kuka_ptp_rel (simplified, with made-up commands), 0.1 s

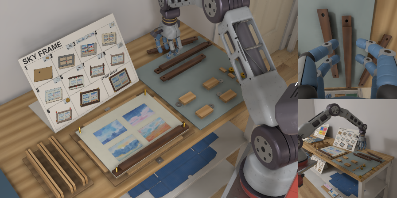R joints 36 51 73 0 56 -14, 845 -401 895, 0 0 -100, 93 -36 0, 33, tips 18 -24 146, 18 25 147, -18 25 147, -18 -24 146. Torso joints 403. Base. Camera 273 749 1919, 35 -60 -72, -86 -50 0

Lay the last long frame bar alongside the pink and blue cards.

PTP_REL {A1 1.46, A2 1.12, A3 -1.36, A4 0.01, A5 0.26, A6 -1.46}
